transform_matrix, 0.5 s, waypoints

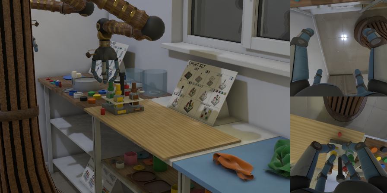R 387 4 204, 1 0 -100, 52 86 0, 36, tips 0 -28 179, 28 0 179, 0 28 179, -28 0 178. L 111 655 310, 0 0 -100, 66 -75 0, 195, tips 0 110 179, 110 0 179, 0 -110 179, -110 0 179. Base. Camera -548 -2062 698, 48 84 -25, 87 -49 0
right matrix: -0.857 0.516 0.005 0.387 0.516 0.857 0.000 0.004 -0.004 0.003 -1.000 0.204; gripper: 0.036; thumb: 0.000 -0.028 0.179; index: 0.028 0.000 0.179; middle: 0.000 0.028 0.179; ring: -0.028 0.000 0.178
left matrix: 0.752 0.659 -0.001 0.111 0.659 -0.752 0.004 0.655 0.001 -0.004 -1.000 0.310; gripper: 0.195; thumb: 0.000 0.110 0.179; index: 0.110 0.000 0.179; middle: 0.000 -0.110 0.179; ring: -0.110 0.000 0.179
base: 0.000 0.000 0.000

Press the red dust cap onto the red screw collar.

right matrix: -0.707 0.707 0.005 0.366 0.707 0.707 0.002 0.005 -0.002 0.005 -1.000 0.100
left matrix: 0.752 0.659 -0.001 0.111 0.659 -0.752 0.004 0.655 0.002 -0.004 -1.000 0.309
